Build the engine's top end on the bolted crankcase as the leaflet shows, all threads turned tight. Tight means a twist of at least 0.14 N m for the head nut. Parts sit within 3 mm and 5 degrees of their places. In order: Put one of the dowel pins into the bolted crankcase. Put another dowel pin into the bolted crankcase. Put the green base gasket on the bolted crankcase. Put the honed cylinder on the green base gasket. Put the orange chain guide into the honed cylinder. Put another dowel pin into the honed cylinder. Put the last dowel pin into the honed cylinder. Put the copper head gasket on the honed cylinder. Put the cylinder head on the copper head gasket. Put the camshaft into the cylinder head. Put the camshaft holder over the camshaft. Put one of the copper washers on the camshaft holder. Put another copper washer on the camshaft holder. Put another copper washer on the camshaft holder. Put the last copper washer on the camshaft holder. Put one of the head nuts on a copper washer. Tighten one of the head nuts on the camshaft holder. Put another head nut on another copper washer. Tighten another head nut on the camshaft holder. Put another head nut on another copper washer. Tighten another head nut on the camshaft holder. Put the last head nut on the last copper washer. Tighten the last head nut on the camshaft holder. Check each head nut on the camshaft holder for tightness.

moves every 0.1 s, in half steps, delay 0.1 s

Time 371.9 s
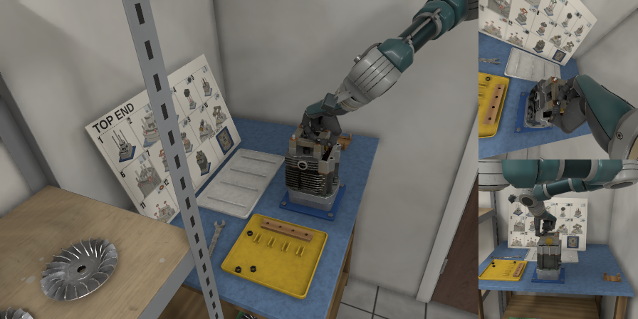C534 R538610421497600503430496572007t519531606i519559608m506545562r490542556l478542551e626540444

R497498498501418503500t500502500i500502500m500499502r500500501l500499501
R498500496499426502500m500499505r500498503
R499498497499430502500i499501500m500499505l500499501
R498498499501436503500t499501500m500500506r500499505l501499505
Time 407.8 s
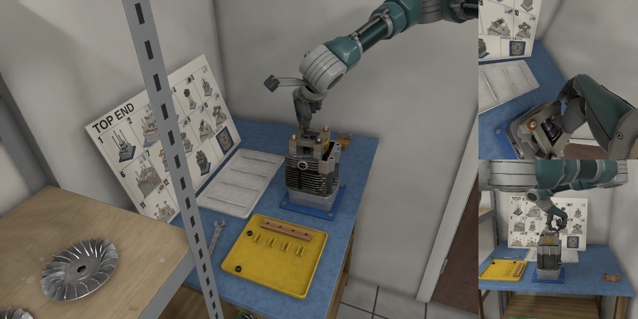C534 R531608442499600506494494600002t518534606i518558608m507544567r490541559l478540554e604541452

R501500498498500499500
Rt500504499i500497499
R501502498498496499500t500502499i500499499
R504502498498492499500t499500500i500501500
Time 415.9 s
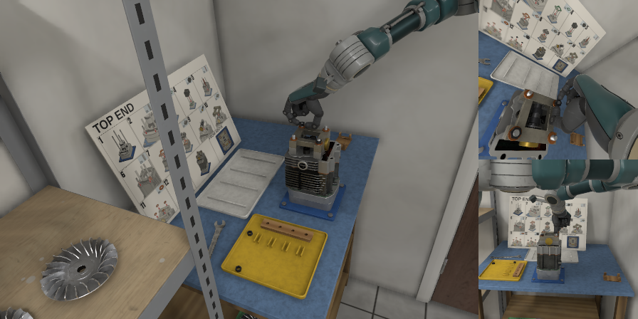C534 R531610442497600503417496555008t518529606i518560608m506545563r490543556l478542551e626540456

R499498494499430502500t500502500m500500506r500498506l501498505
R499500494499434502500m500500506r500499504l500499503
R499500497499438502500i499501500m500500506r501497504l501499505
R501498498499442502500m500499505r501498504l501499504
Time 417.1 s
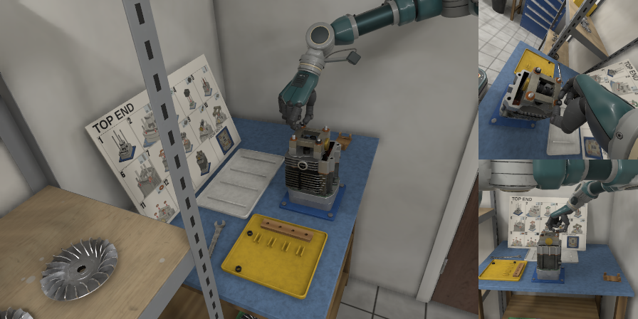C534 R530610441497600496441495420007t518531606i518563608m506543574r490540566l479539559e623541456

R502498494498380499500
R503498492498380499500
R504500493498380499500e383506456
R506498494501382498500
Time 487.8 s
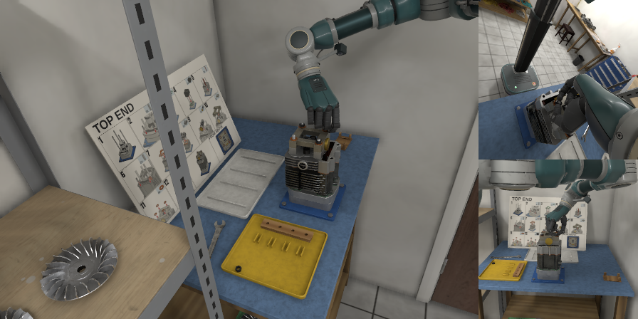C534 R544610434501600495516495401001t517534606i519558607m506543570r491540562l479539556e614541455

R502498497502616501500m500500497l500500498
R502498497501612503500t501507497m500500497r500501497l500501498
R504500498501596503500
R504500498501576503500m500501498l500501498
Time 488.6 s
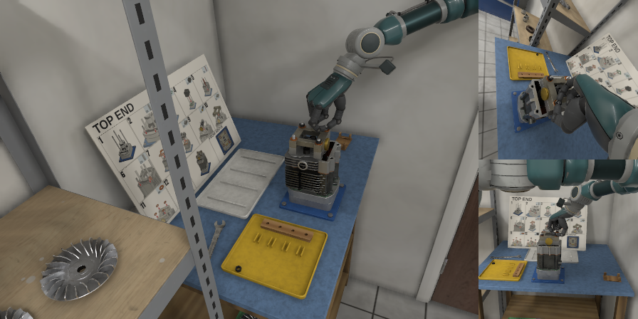C534 R544610435496600498406495466001t517534606i519557608m506544563r490541557l479541551e646540454

R502500497502558501500
R502500497502560501500
R502500497500566500500
R502498497500574500500
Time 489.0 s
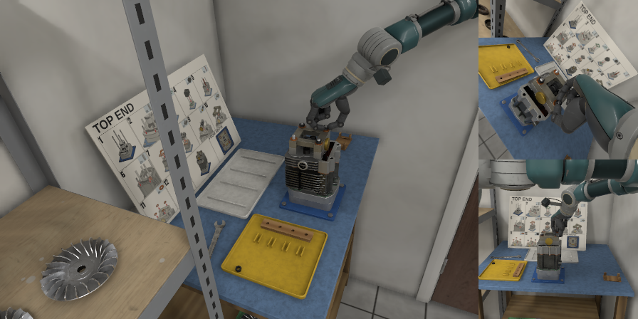C534 R545610435495600500401495509002t517534606i519557608m506545563r490542556l478542551e648540454

R502498497503578499500
R501498496503592499500e420504512
R501498496503608499500
R501498496503610499500e378502503
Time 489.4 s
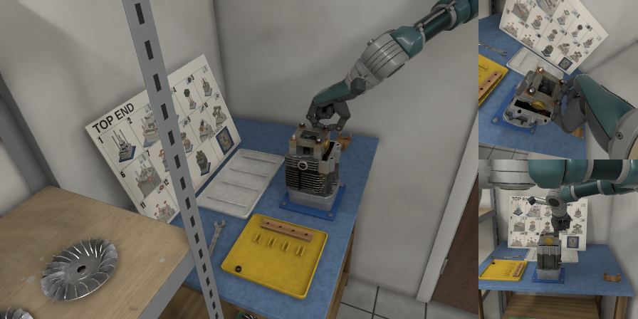C534 R545610435496600503422495563002t517534606i519557608m506545563r490542556l478542550e638541456

R501498496503602499500
R501498496503578499500
R501498496501552498500
R502498497499528497500
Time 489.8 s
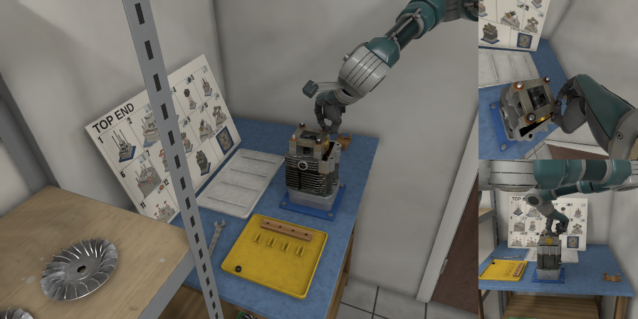C534 R545610435498600505482494598002t517534606i519557608m506545563r490542556l478542550e615543455

hold
hold
R499498497500494500500t502506497i501494496r500501500
R499498497500488500500t501503499i500497498e511492502
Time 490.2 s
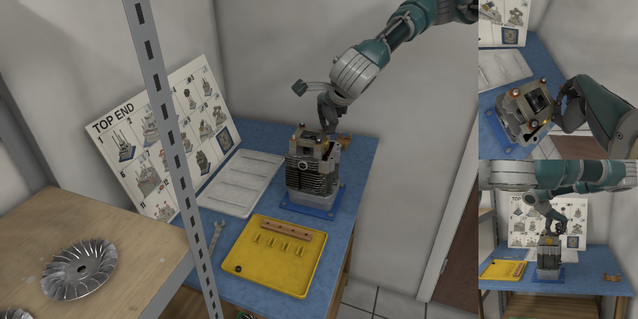C534 R545610435500600505494495600002t517534606i519557608m506545563r490542556l478542550e612543454

R499498497500472500500t500499500i500501500r500499500
R499498497500454500500r500499500
R501498498500430500500t500498500i500502500
R501500498498410499500t500497500e605490508
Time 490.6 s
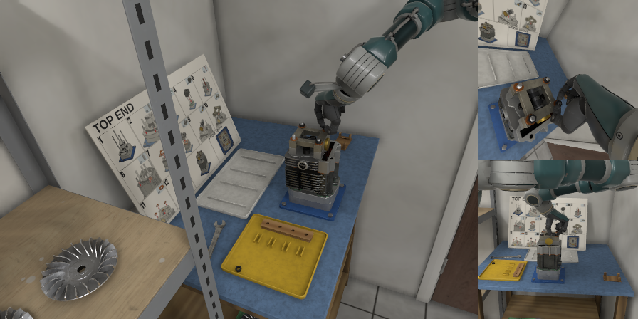C534 R545610435499600505479495598004t517533607i519558608m506545563r490542556l478542550e617542455

R502500497498398499500t500496501i500503500
R502498497499394502500t500497500
R501498498499404502500t500500499i500503500m500499502r500500501l500499501
R501498498499420502500t500502499i499502499m500499505r500498503l500499503
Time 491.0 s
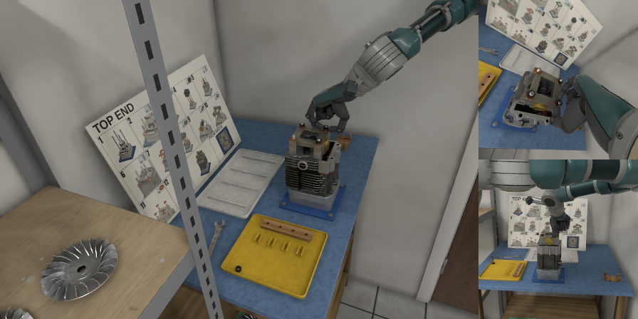C534 R545610435497600503417496556009t517529607i519561608m506545563r490542556l478542550e639541456

R498500496497428501500m500499506r500499506l501498506
R499500497497432501500i499500500m500500506l500500504
R499500497496438502500m500500506r500500503l500500502
R501500498497442501500m500500505r500500502l500500502
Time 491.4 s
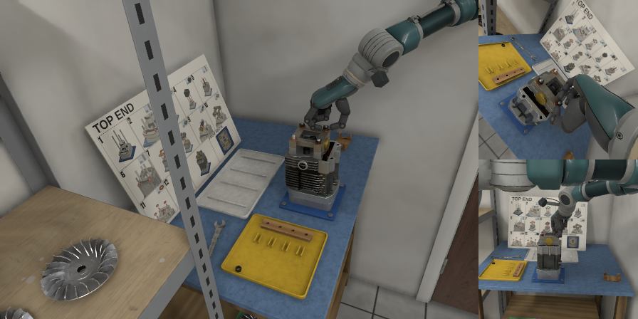C534 R545610435496600501400496504008t518531606i518563608m506544569r490541561l478540555e648540454

R499498497499442502500r500500502
R499498497499438502500
R501498496500434500500m500500501r500500502l500500502
R499498494500430500500r500500502
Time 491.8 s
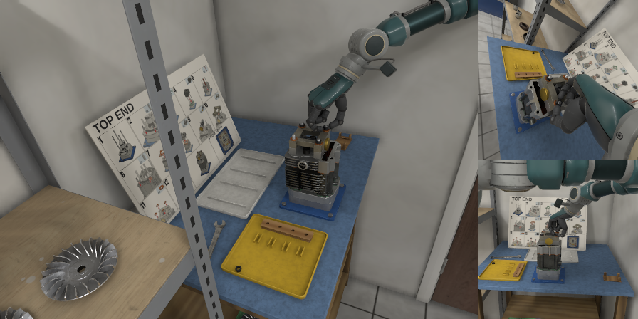C534 R544610435496600498408495462008t518531606i518563608m506544573r490541564l478540557e646540454

R499498494499428502500
R501498496497412501500
R502498494498394499500l501499501
R499498494498382499500
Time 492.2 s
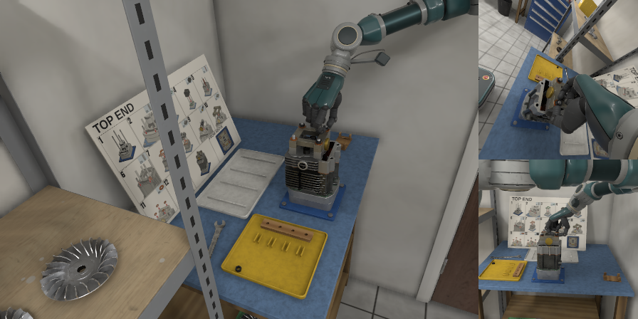C534 R544610435497600496442495418008t518531606i518563608m507544574r490541566l478540559e635542456

R501500496498378499500
R503500495500378500500
R503498495500380500500e383462477
R503496495501388498500e392450471
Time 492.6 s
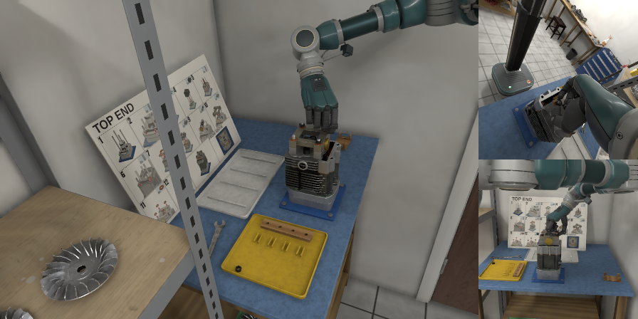C534 R544610434500600494526494404008t518531606i518563608m507544574r490541566l479539560e612545454

R501494498503400499500
R506500499502424497500
R504498501501448498500
R503500499503472499500
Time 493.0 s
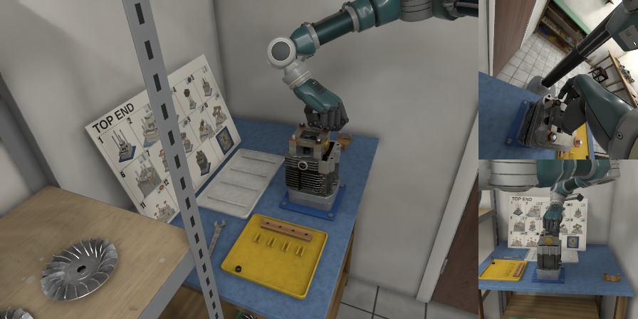C534 R545610433504600496583494444008t518531606i518563608m507544574r490541566l479539560e596538450

R501500498503490499500e489494495
hold
R499498497
Rt500502500i500498499
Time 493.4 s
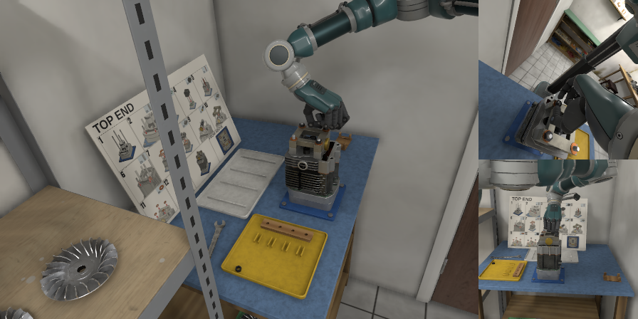C534 R545610434505600497589494455008t518531606i518563608m507544574r490541566l479539560e594537449

R501498498500502500500t500505500i500495500
R501498498500504500500
R502500497500508500500t500502500i501495500
R502500497502512501500t500499499i500499499
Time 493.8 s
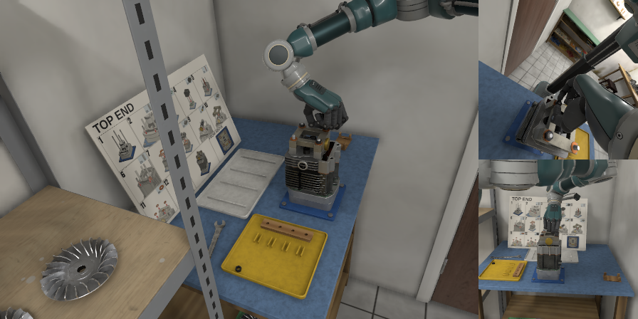C534 R545610434505600497589494454003t517534607i518560608m507544574r490541566l479539560e594538449

R502500497502524501500t501502498i501497498m500500499r500500499l500500499
R501498496500540500500t501506497i501494496m500500497r500500497l500500497
R499498497500562500500t501507497l501500497
R501500498502582501500t501508497i501492496m500500497r500500497
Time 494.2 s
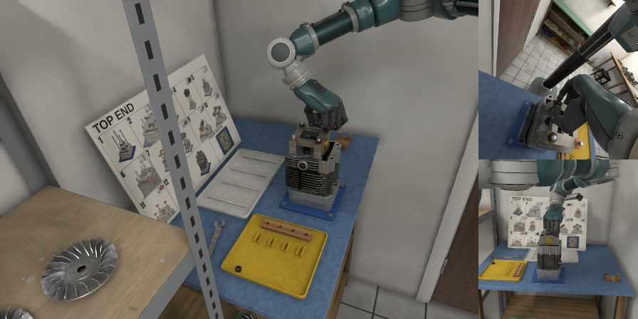C534 R545610434504600497582495442003t517533606i519559608m507544574r490541565l479539559e597539450

R501500498502600501500m500500497r500500497l501501497e573500524
R501500498502612501500m500500497
R503500499502618501500m500500497r500500497l500500498
R503500499502620501500m500500497r499500497l500500498
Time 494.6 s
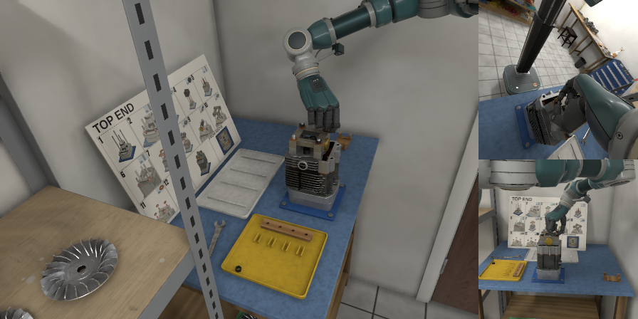C534 R544610434501600495520495402002t518534606i518558608m507544569r491540561l479540555e612539454

R503500499502618501500
R504500498502614501500m500500497r500501498l500501498
R502498497501598503500
R501498498501578503500
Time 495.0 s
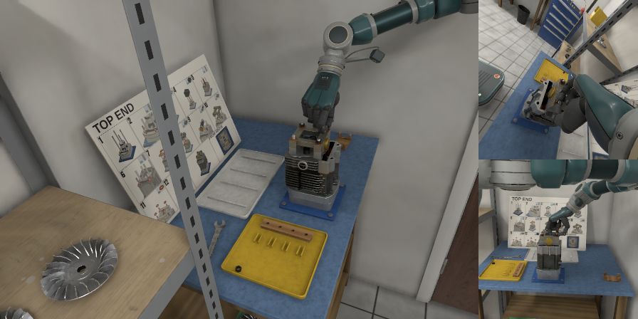C534 R544610435498600496439496421001t518535606i518558608m507544566r490540558l479540553e636540456

R501500498502566501500m500501498r499501499l500501499
R502500497502562501500
R502498497502560501500
R502498497502560501500r500501499
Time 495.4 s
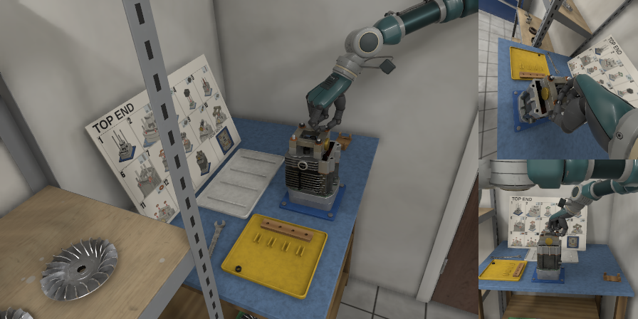C534 R544610435496600498407495463002t518535606i518558608m507545563r490542557l478541551e646539454

R502498497502560501500
R502498497500560500500
R502498497500564500500
R501498496502572501500
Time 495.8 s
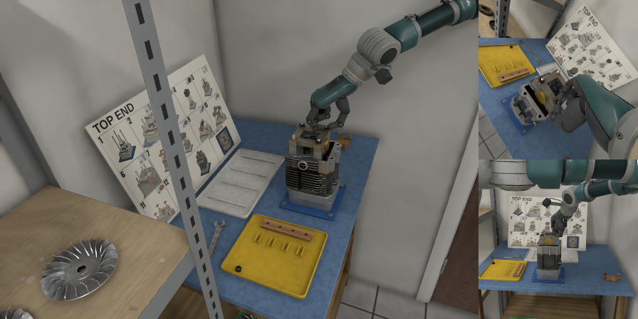C534 R545610435495600500400495505002t518535606i518558608m507545563r490542556l478541551e648540454

R499498497502578501500
R499498497502588501500e429496513
R499498497503604499500
R499496497503610499500e379496506
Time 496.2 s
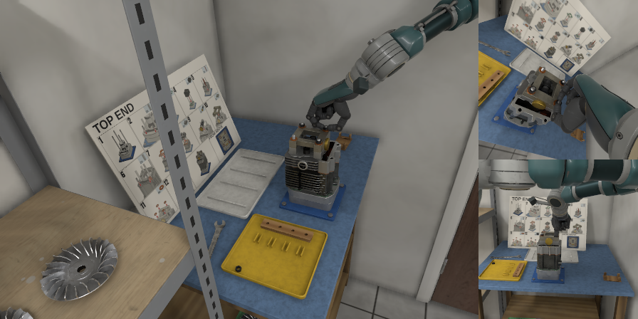C534 R545610435496600502419495559002t518535606i518558608m507545563r490542556l478541551e639541456

R501496496503606499500
R502496497503586499500
R501496498501560498500
R501496498501534498500
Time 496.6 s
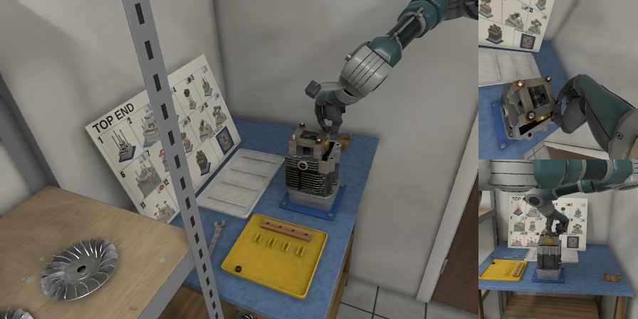C534 R545610435498600505479495598002t518535606i518558608m507545563r490542556l478541551e616542455

R501496498501514498500
hold
hold
R501496498499496497500t501503499i501496498
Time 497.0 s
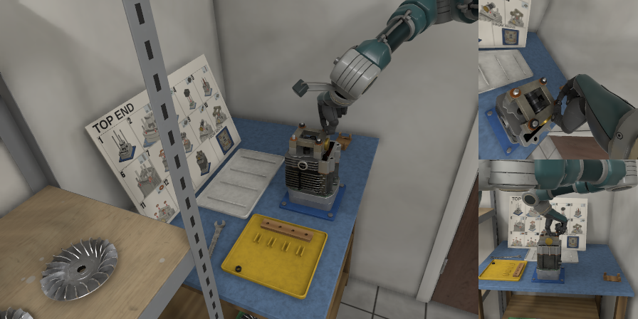C534 R545610435499600506494494600002t518535606i518557608m507545563r490542556l478541551e612543454

R501496498499488497500t499500500i500499500
R501496498498472499500t500499500i500501500e526486505
R501498498500454500500t500498500i500502500
R501498498500430500500t500498499i500502499
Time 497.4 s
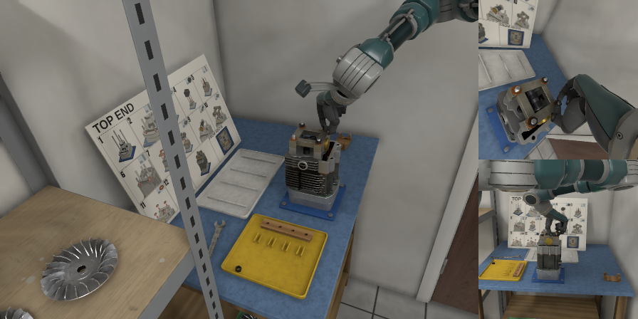C534 R545610435499600505484495599003t517534606i518558609m507545563r490542556l478541551e614541455

R501500498498410499500t500497499i500503499
R501500498498398499500t500498500e620494500
R502500497498392499500
R501500496499402502500t500501500i500501500m500499504r500499502l500499501
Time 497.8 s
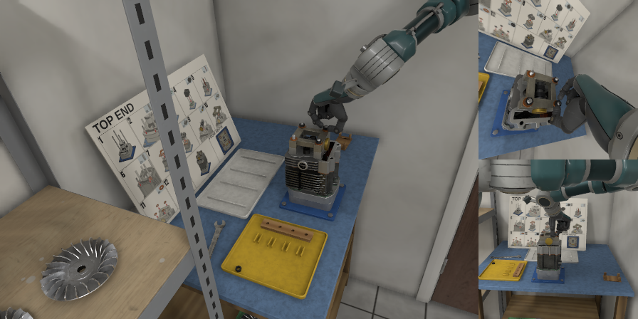C534 R545610435497600504438495578007t518531605i518561608m507545563r490542556l478541551e633540456

R499500497498418503500t500501500m500499506r500498506l500498505
R499500497497428501500m500500506
R499500497497432501500m500500506l500499503
R499498497499436502500m500500505r500500502l501500502
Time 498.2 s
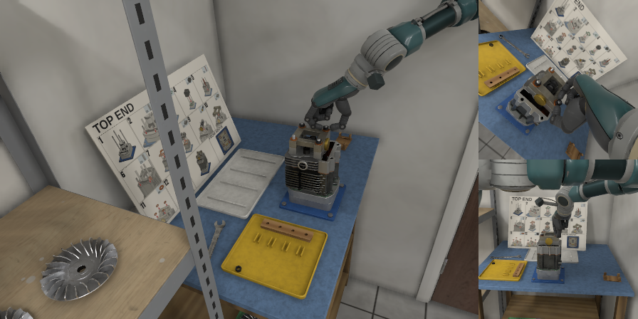C534 R545610435496600502403496523007t518531606i518562608m507544567r490541560l478540554e647540454

R499498497499440502500m500499504r500500502
R499498497499442502500r500500502l501500502
R499498497499440502500r500500502l500500502
R501498496498434499500r500500502
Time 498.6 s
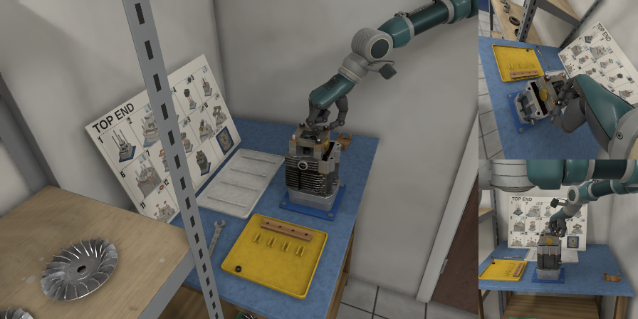C534 R545610435495600499404495472007t518531606i518562608m507543573r490540564l479539557e647539454

R501498496498426499500r500500502l500500502
R499498494499420502500e446502509
R499498494499406502500
R499498494498390499500
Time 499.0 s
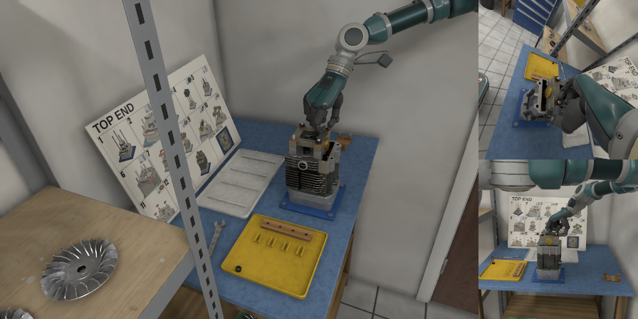C534 R544610435497600497431495428007t518531606i518562608m507543574r490540566l479539560e638540456

R502498494498380499500e381506498
R502498494498378499500
R501496496500380500500e385500481
R503500495501382498500
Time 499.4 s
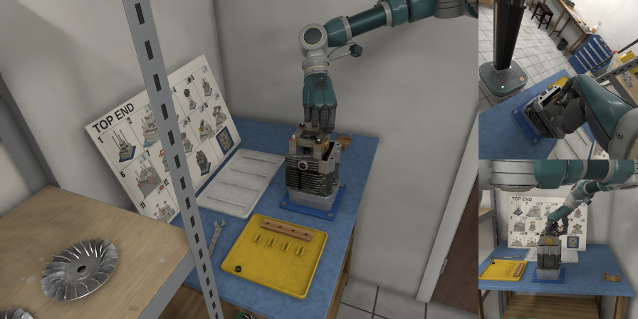C534 R544609434500600495508495400007t518531606i518562608m507543574r490540566l479539560e616541455

R504498498501390498500e411494475
R504500498501402498500
R503498499501428498500
R504498498502454497500
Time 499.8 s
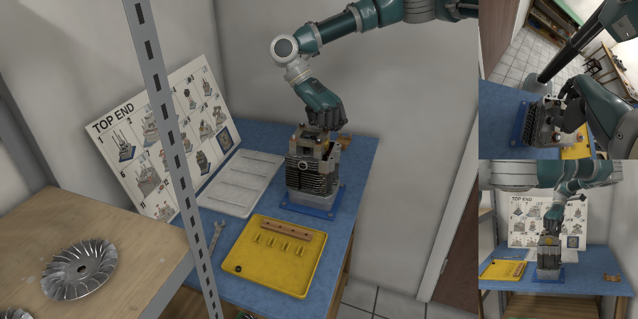C534 R544609434503600495577495437007t518531606i518562608m507543574r490540566l479539560e598540450

R503500499503476499500
R501500498
hold
hold
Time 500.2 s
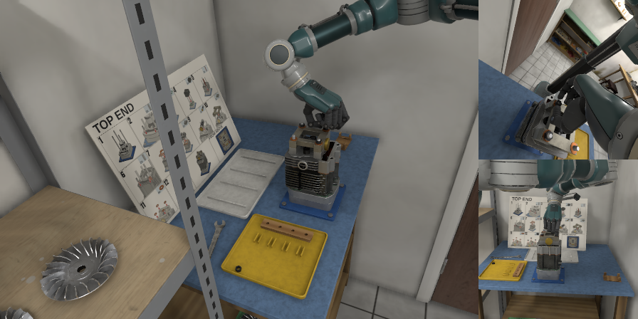C534 R545610434504600497589495455007t518531606i518562608m507543574r490540566l479539560e595540449

R501498496501502498500t500505500i500495500
R501498496500504500500
R501500498500508500500i500495500
R501500498500514500500t500498500i500499500
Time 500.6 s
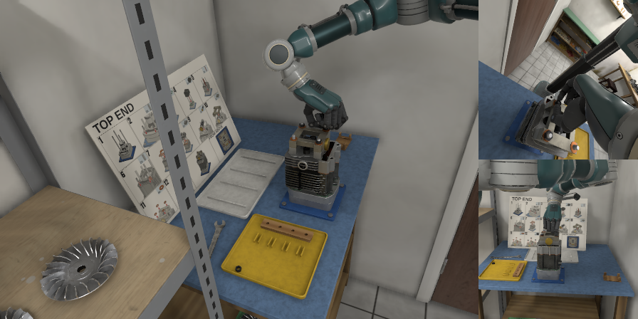C534 R545609434505600497588495453002t518534606i518559608m507543574r490540566l479539560e595540449

R501500498500528500500t500502498i501496497r500500499l500500499e511498505
R502500497502544501500t501506496i502492495m500500497r500500497l501500497
R501500498502566501500t501509496i502491495
R501500498500586500500m500500497r500500497e554506519
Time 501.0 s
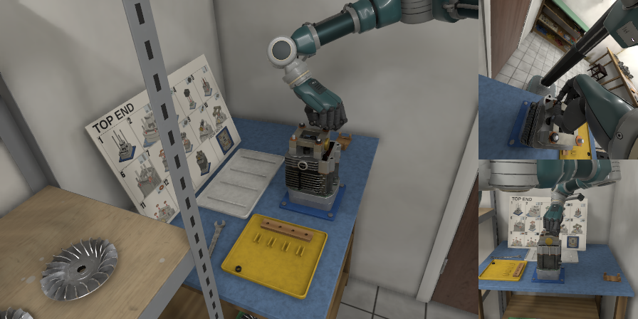C534 R545610434504600497574495432002t518534606i519559608m507543572r490540564l479539558e598540450

R501500498500604500500t501510496i502490495m500500497r500500497l501500497
R503500499502614501500m500500497
R503500499502620501500m500500497r500500497e612500519
R504502498502620501500i500489494m500500497r500500497l500500498
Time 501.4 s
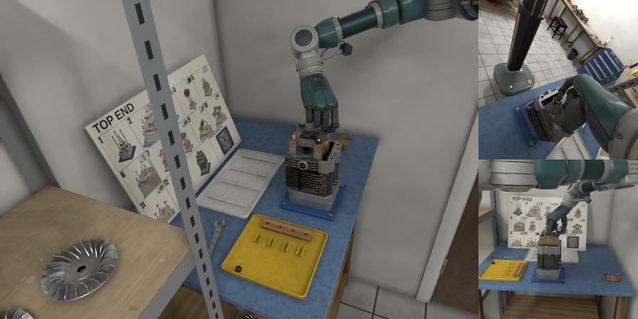C534 R544609434500600495505495400002t518534606i520559608m507543568r490540561l479539555e614541455

R504502498502616501500
R504502498500612500500m500500497r500501497l500500498e600494497
R504502498500596500500
R504502498502576501500
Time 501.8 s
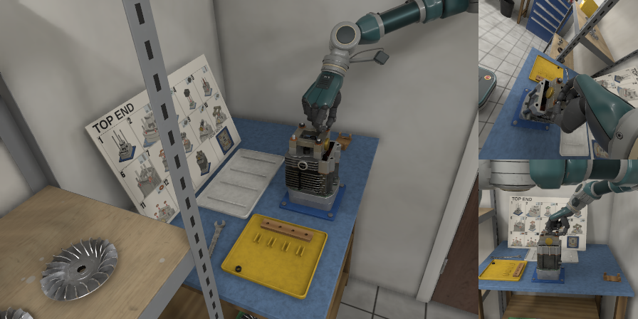C534 R544609435497600496429495430001t518535606i518559608m507543565r490541558l479539553e637540456

R504502498502566501500m500501498r499501499l500501499
R502502497502564501500
R503500495502562501500
R503500495502560501500t500508496m500501500r500501499l500501499
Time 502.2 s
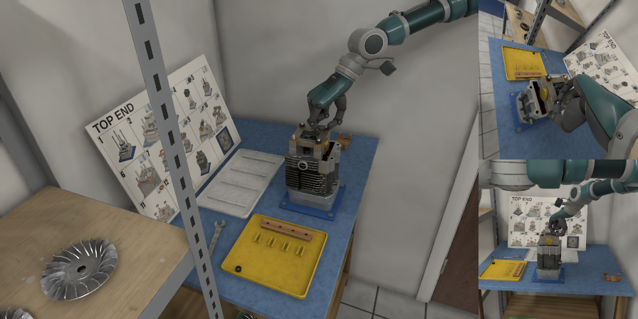C534 R544609435495600499404495472002t519535606i518559608m507544563r490542557l479540552e646539454

R503500495500560500500
R503500495500560500500
R503500495503566499500
R502500497503574499500
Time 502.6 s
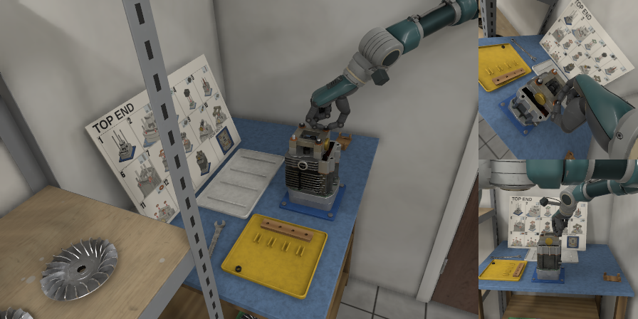C534 R545609435495600500401495516002t519535606i518559608m507545563r490542556l478541551e648540454

R501500496503580499500
R501500496503594499500e417502512
R501498496503610499500e385498510
R501498496503610499500
